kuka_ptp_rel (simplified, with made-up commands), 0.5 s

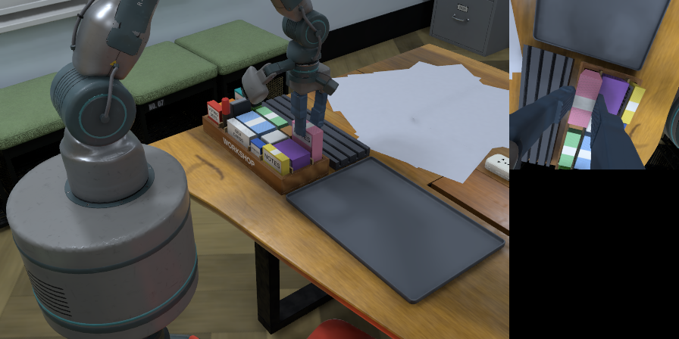R joints 25 28 120 1 32 -94, 448 -189 879, 0 1 -100, -93 36 1, 30. Torso joints 162. Base. Camera -513 -756 1556, 66 48 -58, 57 -82 -3

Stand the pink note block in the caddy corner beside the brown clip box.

PTP_REL {A1 0.12, A2 1.36, A3 0.12, A4 0.04, A5 -1.48, A6 -0.16}
GRIP(26.4)
